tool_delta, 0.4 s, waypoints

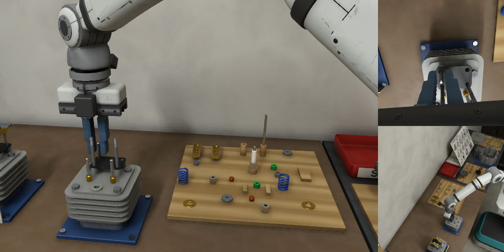R -170 319 638, 0 100 0, 99 0 -12, 13. Base. Camera 450, 0 40 92, 100 0 0

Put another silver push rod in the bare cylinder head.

R504505454 B500500500
